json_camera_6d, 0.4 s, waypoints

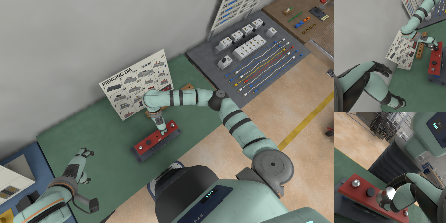R -33 88 828, -8 36 93, 39 87 -30, 26, tips 13 19 105, 20 58 105, 5 57 105. L -254 179 504, -8 36 93, 12 93 -35, 66, tips 12 0 104, 20 -79 105, 5 -79 105. Base. Camera 1844, 8 -36 -93
{"right": {"position": [-0.033, 0.088, 0.828], "rotation": [0.917, -0.340, 0.210, 0.392, 0.870, -0.299], "gripper": 0.026, "thumb": [0.013, 0.019, 0.105], "index": [0.020, 0.058, 0.105], "middle": [0.005, 0.057, 0.105]}, "left": {"position": [-0.254, 0.179, 0.504], "rotation": [0.990, -0.081, 0.119, 0.118, 0.930, -0.348], "gripper": 0.066, "thumb": [0.012, 0.000, 0.104], "index": [0.020, -0.079, 0.105], "middle": [0.005, -0.079, 0.105]}, "base": [0.000, 0.000, 0.000]}

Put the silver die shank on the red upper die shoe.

{"right": {"position": [-0.053, 0.123, 0.833], "rotation": [0.809, -0.524, 0.267, 0.583, 0.773, -0.249], "gripper": 0.011, "thumb": [0.014, 0.030, 0.103], "index": [0.019, 0.052, 0.104], "middle": [0.005, 0.053, 0.104]}, "left": {"position": [-0.255, 0.179, 0.504], "rotation": [0.990, -0.081, 0.118, 0.117, 0.930, -0.348], "gripper": 0.066, "thumb": [0.012, 0.000, 0.104], "index": [0.020, -0.079, 0.105], "middle": [0.005, -0.079, 0.105]}, "base": [0.000, 0.000, 0.000]}
